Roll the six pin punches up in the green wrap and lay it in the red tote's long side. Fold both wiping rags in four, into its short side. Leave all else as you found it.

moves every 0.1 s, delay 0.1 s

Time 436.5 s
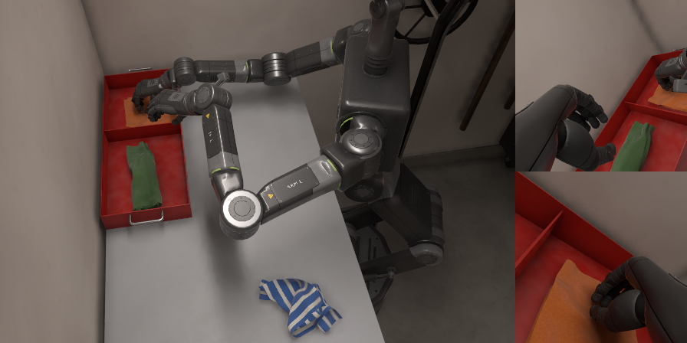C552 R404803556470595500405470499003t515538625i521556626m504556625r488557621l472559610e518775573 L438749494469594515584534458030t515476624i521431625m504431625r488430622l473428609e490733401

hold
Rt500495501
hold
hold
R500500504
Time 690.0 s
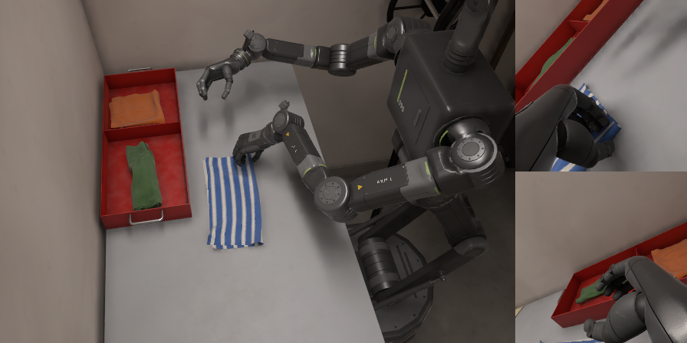C552 R468762531490531405401491508042t515518624i521575625m504576625r487576622l473578610e573768577 L493805503493600501599507485016t514470625i521439626m504440626r488437621l472436609e549753424

L498501499t501494500i500506500m500506500r500504500l501505500
L498501498t501493500i500506500m500506500r500504500l501505500
L498501498t500493500i500506500m500506500r500504500l500505500
Lt500492499i500507499m500506499r500504500l500505500
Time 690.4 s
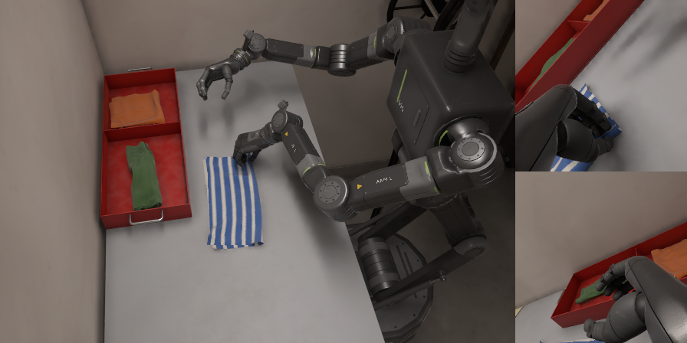C552 R468763531490531405401491508042t515518624i521575625m504576625r487576622l473578610e573768577 L492805503493600501599508486003t515465625i521446626m504447626r488442621l473442609e549752424

L499501499t500492499i500507498m500506499r500504500l500505500
Lt500491499i500506498m500506499r500504500l500505500
Lt501488497m500503499r500506500l500506500
Lt503472489i498513495m501507496r500507500
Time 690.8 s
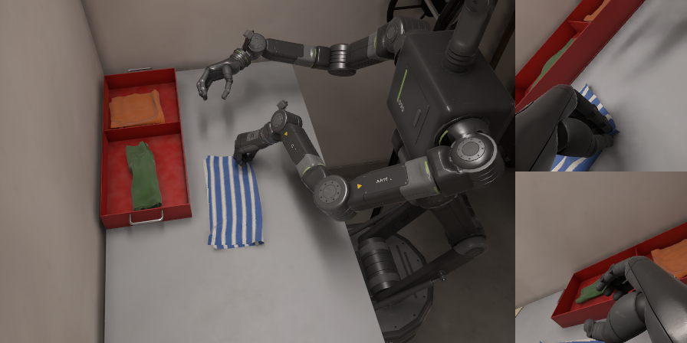C552 R468763531490531405401491508042t515518624i521575625m504576625r487576622l473578610e573768577 L492805503492600501599508486000t515463626i522449626m504450627r487447621l472449609e549752425

Lt505458478i497522490m501511493
Lt506455473i497524487m501513492
Li497524488
hold
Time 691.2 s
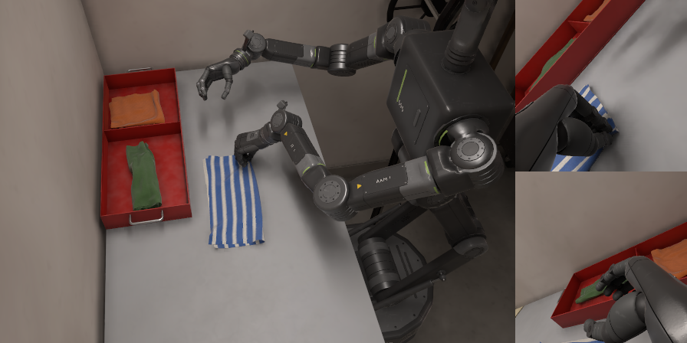C552 R467763531490531405401491508042t515518624i521575625m504576625r487576622l473578610e573768577 L492805503492600501599508486000t515460625i522449626m504452625r487453621l472451609e549752425

Lt506456474i497525487m501511494
L500501498500500499500
hold
hold
L501501499
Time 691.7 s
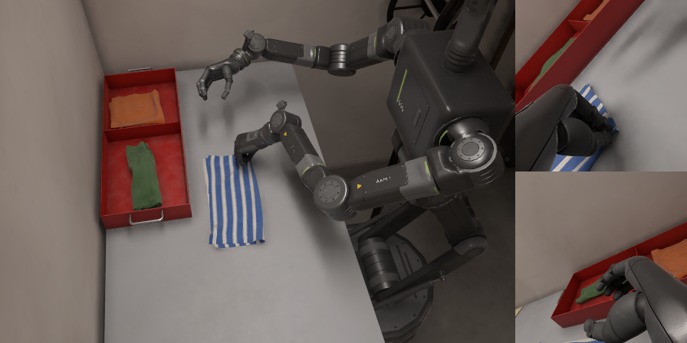C552 R468763531490531405401491508042t515518624i521575625m504576625r487576622l473578610e573768577 L492805503493600501599507486000t515460625i522449626m504452624r487453621l472451609e549752425

L501499499
L500494498
L500490498500500501500
L500487498
L500487499
